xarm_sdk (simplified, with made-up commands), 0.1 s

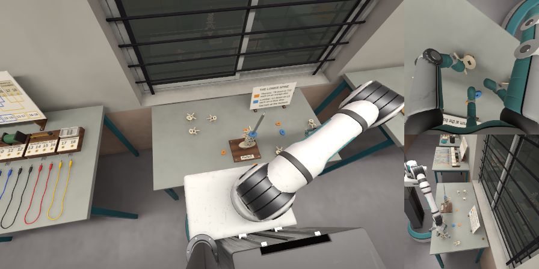R 334 -545 82, 0 3 -100, 41 91 2, 50, tips 0 -33 133, 113 -37 129, 19 26 133, -19 26 133, -113 -37 129. Base. Camera 6 172 982, 47 -7 -88, -16 -99 0
arm.set_servo_cartesian([334.0, -545.0, 82.0, 178.6, -0.6, 156.0])
arm.set_gripper_position(266)
arm.move_thumb(0.0, -32.8, 132.9)
arm.move_index(112.6, -36.5, 129.3)
arm.move_middle(19.3, 26.4, 133.2)
arm.move_ring(-19.5, 26.3, 133.1)
arm.move_little(-112.6, -37.0, 128.7)
base.move(0.0, 0.0, 0.0)

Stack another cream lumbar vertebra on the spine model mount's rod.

arm.set_servo_cartesian([335.1, -550.9, 61.7, 179.8, -0.2, 156.0])
arm.set_gripper_position(265)
arm.move_thumb(0.0, -33.1, 133.0)
arm.move_index(111.9, -36.3, 129.7)
arm.move_middle(19.0, 26.0, 133.0)
arm.move_ring(-18.9, 25.9, 133.0)
arm.move_little(-112.3, -37.0, 128.9)
base.move(0.0, -0.1, 0.0)
